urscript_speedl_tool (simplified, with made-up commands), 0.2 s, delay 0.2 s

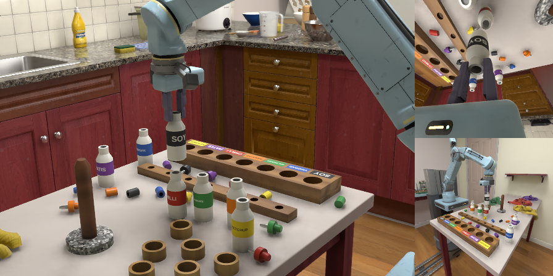R -82 289 1051, -1 100 1, -74 0 -68, 22. Camera 506, -1 31 95, 100 3 0

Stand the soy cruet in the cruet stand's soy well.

speedl(in_tool([0.104, -0.188, 0.032, -0.02, 0.00, 0.15]), a=5)
rq_move(255)
